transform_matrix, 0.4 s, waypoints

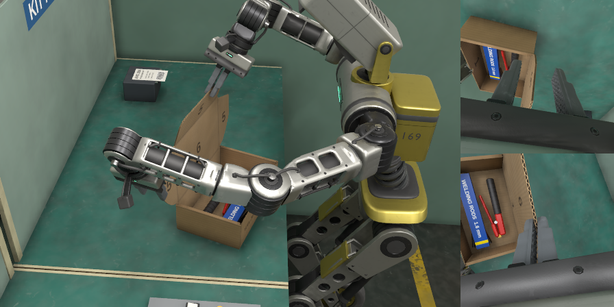R 434 57 321, 43 23 -87, 89 -26 37, 4. L 531 319 204, -15 -42 -90, 95 -30 -2, 40. Base. Camera 286 1234 1028, 6 -79 -60, -99 -10 3
right matrix: 0.140 0.892 0.429 0.434 0.937 -0.259 0.233 0.057 0.319 0.370 -0.873 0.321; gripper: 0.004
left matrix: 0.260 0.955 -0.146 0.531 0.860 -0.298 -0.415 0.319 -0.440 -0.018 -0.898 0.204; gripper: 0.040
base: 0.000 0.000 0.000

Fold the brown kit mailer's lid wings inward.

right matrix: 0.089 0.808 0.582 0.434 0.953 -0.238 0.185 0.057 0.289 0.538 -0.792 0.307; gripper: 0.000
left matrix: 0.260 0.955 -0.147 0.532 0.860 -0.298 -0.415 0.320 -0.440 -0.018 -0.898 0.203
